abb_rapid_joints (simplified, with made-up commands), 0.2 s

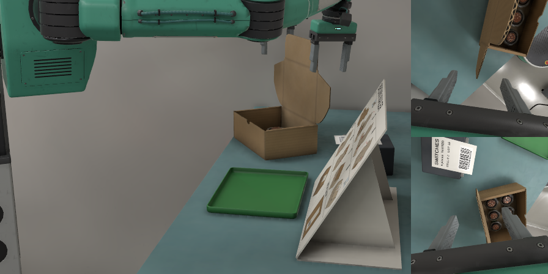R joints 87 15 -80 53 -92 95 -49, 761 -111 1131, -6 9 -99, -100 5 6, 75. L joints 79 23 -62 58 75 -103 -56, 760 209 1127, -5 -11 -99, -100 -5 6, 74. Torso joints 764. Base. Camera -114 -1681 1475, 31 91 -29, 95 -33 -2
T_ROB_R: MoveAbsJ [87.2,15.4,-80.2,53.2,-91.7,94.9,-49.5], v10, fine, tool0;
T_ROB_R: g_MoveTo 75.1;
T_ROB_L: MoveAbsJ [78.5,23.2,-62.1,57.6,74.9,-102.5,-56.1], v10, fine, tool0;
T_ROB_L: g_MoveTo 74.5;
Set_torso [764.3];
Set_base [0.0,0.0,0.0];

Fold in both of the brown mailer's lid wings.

T_ROB_R: MoveAbsJ [85.2,15.6,-80.7,54.6,-92.7,92.6,-48.6], v40, fine, tool0;
T_ROB_L: MoveAbsJ [76.7,24.3,-63.9,59.7,75.3,-99.7,-55.2], v50, fine, tool0;
Set_torso [765.4];
Set_base [-0.2,0.0,0.0];
